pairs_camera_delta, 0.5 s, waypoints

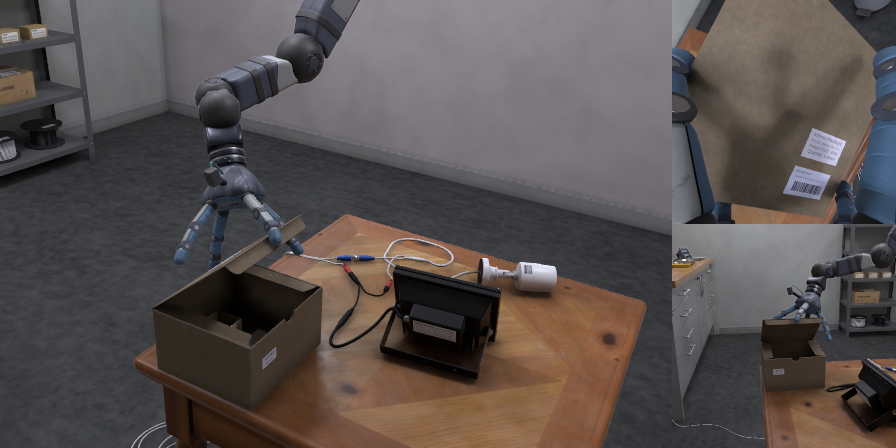R -148 55 1039, 18 97 -18, -58 25 78, 150, tips 0 -104 135, 106 0 136, 1 104 136, -106 0 136. Camera 678, 4 -90 -44

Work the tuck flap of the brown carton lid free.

position x=+2 y=+2 z=+2 rotation rx=-1.0 ry=+0.7 rz=-1.6 thumb thumb_x=+0 thumb_y=-9 thumb_z=-9 index index_x=+8 index_y=+0 index_z=-7 middle middle_x=-1 middle_y=+10 middle_z=-7 ring ring_x=-8 ring_y=+0 ring_z=-7
